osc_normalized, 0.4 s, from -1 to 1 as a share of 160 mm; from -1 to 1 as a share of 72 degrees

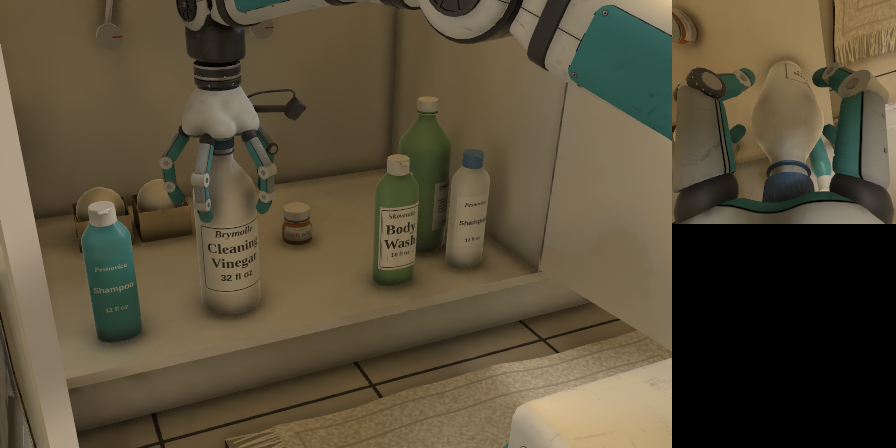R 748 251 292, 0 0 -100, -29 96 0, 110, tips 0 -63 146, 60 -19 147, 37 51 147, -36 51 147, -60 -19 147. Camera -116 456 657, 83 -36 -42, -39 -92 1

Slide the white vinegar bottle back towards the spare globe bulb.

[0.011, 0.003, 0.011, 0.040, -0.087, -0.169, -0.39, 0.000, 0.000, 0.000, 0.000, 0.000, 0.000, 0.000, 0.000, 0.000, 0.000, 0.000, 0.000, 0.000, 0.000, 0.000]
